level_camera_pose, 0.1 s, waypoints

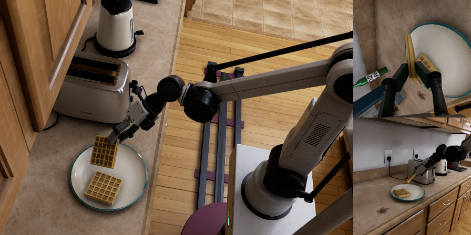R -36 997 620, -62 71 -35, 61 71 35, 14. Camera 1130, 13 80 59, 99 -16 0
R491749405438571465561571535014

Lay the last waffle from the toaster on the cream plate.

R491751405438571465561571535013
